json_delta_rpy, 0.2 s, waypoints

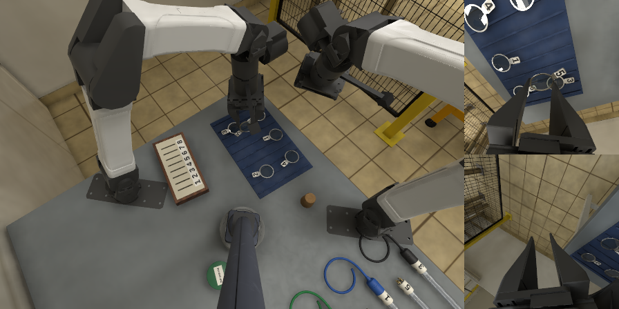R 351 -177 127, 47 -4 -88, -85 24 -47, 26. L 261 23 65, 0 -7 -100, -12 99 -7, 37. Camera -99 9 624, 43 6 -90, 14 -99 0

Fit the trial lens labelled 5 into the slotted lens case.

{"right": {"position": {"x": -14.2, "y": 21.2, "z": -2.7}, "rotation": {"roll": -2.5, "pitch": -0.8, "yaw": 8.1}}, "left": {"position": {"x": 10.6, "y": 7.3, "z": 4.1}, "rotation": {"roll": -3.9, "pitch": 4.1, "yaw": 3.2}, "grip": 0.47}}
